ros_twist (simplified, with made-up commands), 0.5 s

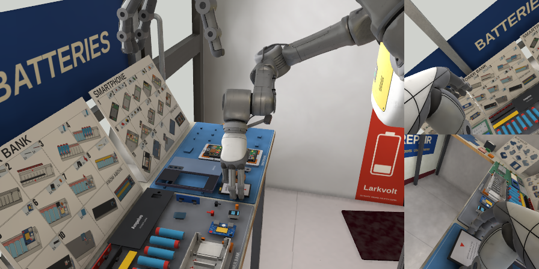R 448 138 880, -7 -1 -100, -4 100 -1, 56, tips 13 15 134, 26 87 136, 7 88 135, -11 44 68. L 483 506 1346, 0 0 -100, -100 0 0, 104, tips 9 10 133, 25 -112 135, 6 -113 135, -11 -113 131. Base. Camera 299 1017 1464, 25 -87 -43, -96 -27 -1

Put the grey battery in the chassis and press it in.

right_twist: {linear: {x: 0.000, y: 0.000, z: 0.010}, angular: {x: 0.00, y: 0.00, z: 0.00}}
right_gripper: {position: 0.041}
right_thumb: {thumb_x: 0.000, thumb_y: 0.000, thumb_z: 0.000}
right_index: {index_x: 0.000, index_y: 0.000, index_z: 0.000}
right_middle: {middle_x: 0.000, middle_y: 0.000, middle_z: 0.000}
right_ring: {ring_x: 0.000, ring_y: 0.002, ring_z: -0.007}
left_twist: {linear: {x: 0.000, y: 0.000, z: 0.000}, angular: {x: 0.00, y: 0.00, z: 0.00}}
left_gripper: {position: 0.104}
left_thumb: {thumb_x: 0.000, thumb_y: 0.000, thumb_z: 0.000}
left_index: {index_x: 0.000, index_y: 0.000, index_z: 0.000}
left_middle: {middle_x: 0.000, middle_y: 0.000, middle_z: 0.000}
left_ring: {ring_x: 0.000, ring_y: 0.000, ring_z: 0.000}
cmd_vel: {linear: {x: 0.000, y: 0.000}, angular: {z: 0.000}}
